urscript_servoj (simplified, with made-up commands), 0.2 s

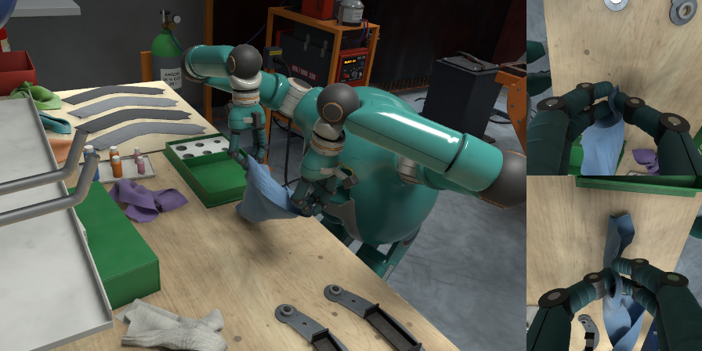R joints 132 50 -64 100 -65 98 85, 428 -7 156, -1 14 -99, -100 0 1, 0, tips 0 -6 143, 12 6 145, -12 7 145. L joints 138 84 -79 111 -57 96 61, 430 202 158, -1 -14 -99, 100 1 -1, 0, tips 0 5 143, 12 -9 146, -12 -9 145. Torso joints 375. Base. Camera 978 697 654, -56 -66 -51, -79 61 7
right: servoj([2.3016, 0.8739, -1.1126, 1.7493, -1.1399, 1.7017, 1.4860])
right: rq_move(255)
right: set_thumb([0.000, -0.006, 0.143])
right: set_index([0.012, 0.006, 0.145])
right: set_middle([-0.012, 0.007, 0.145])
left: servoj([2.4060, 1.4665, -1.3753, 1.9343, -0.9896, 1.6681, 1.0664])
left: rq_move(255)
left: set_thumb([0.000, 0.005, 0.143])
left: set_index([0.012, -0.009, 0.146])
left: set_middle([-0.012, -0.009, 0.145])
set_torso([0.375])
set_base([0.000, 0.000, 0.0000])

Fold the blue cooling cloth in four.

right: servoj([2.2536, 0.8638, -1.1381, 1.7205, -1.1969, 1.6738, 1.4344])
right: set_thumb([0.000, 0.002, 0.140])
right: set_index([0.012, 0.000, 0.142])
right: set_middle([-0.012, 0.002, 0.143])
left: servoj([2.3610, 1.4415, -1.4100, 1.9058, -1.0429, 1.6150, 1.0270])
left: set_thumb([0.000, -0.002, 0.139])
left: set_index([0.012, -0.002, 0.143])
left: set_middle([-0.012, -0.003, 0.143])
